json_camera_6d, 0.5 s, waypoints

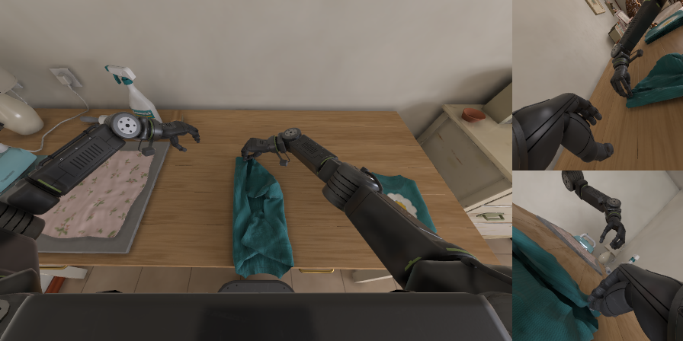R -42 -50 739, -52 46 72, -85 -35 -39, 0, tips 11 35 104, 18 40 105, 3 42 107, -11 38 102, -23 40 92. L -226 -90 636, 20 44 88, -76 63 -14, 40, tips 12 -13 104, 18 -66 106, 3 -66 106, -10 -66 102, -23 -67 91. Base. Head 0 54. Camera 1403, 0 -58 -81
{"right": {"position": [-0.042, -0.050, 0.739], "rotation": [-0.072, 0.816, -0.573, -0.853, -0.348, -0.389], "gripper": 0.000, "thumb": [0.011, 0.035, 0.104], "index": [0.018, 0.040, 0.105], "middle": [0.003, 0.042, 0.107], "ring": [-0.011, 0.038, 0.102], "little": [-0.023, 0.040, 0.092]}, "left": {"position": [-0.226, -0.090, 0.636], "rotation": [0.619, 0.639, -0.457, -0.760, 0.633, -0.144], "gripper": 0.040, "thumb": [0.012, -0.013, 0.104], "index": [0.018, -0.066, 0.106], "middle": [0.003, -0.066, 0.106], "ring": [-0.010, -0.066, 0.102], "little": [-0.023, -0.067, 0.091]}, "base": [0.000, 0.000, 0.000], "head": [-0.002, 0.950]}

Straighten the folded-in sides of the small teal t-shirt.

{"right": {"position": [-0.037, -0.058, 0.727], "rotation": [-0.071, 0.810, -0.581, -0.861, -0.344, -0.375], "gripper": 0.000, "thumb": [0.018, 0.071, 0.082], "index": [0.015, 0.020, 0.093], "middle": [0.005, 0.028, 0.099], "ring": [-0.011, 0.039, 0.102], "little": [-0.023, 0.040, 0.092]}, "left": {"position": [-0.226, -0.090, 0.636], "rotation": [0.619, 0.639, -0.456, -0.760, 0.633, -0.144], "gripper": 0.040, "thumb": [0.012, -0.013, 0.104], "index": [0.018, -0.066, 0.106], "middle": [0.003, -0.066, 0.106], "ring": [-0.010, -0.066, 0.102], "little": [-0.023, -0.068, 0.091]}, "base": [0.000, 0.000, 0.000], "head": [-0.002, 0.949]}
